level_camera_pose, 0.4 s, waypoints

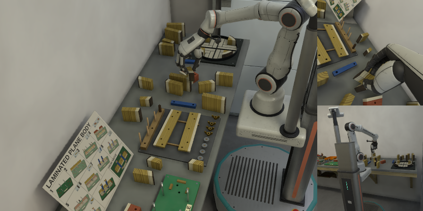R 62 1121 1483, -1 100 -1, -98 -1 -21, 21, tips 21 44 176, 34 86 178, 9 87 178, -14 60 79, -31 59 72. Base. Camera 2164, -6 68 73, 100 9 0
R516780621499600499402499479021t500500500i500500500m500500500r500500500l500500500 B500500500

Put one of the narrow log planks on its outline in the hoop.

R530780657500600500400500502007t501513496i499493498m500494498l501500500
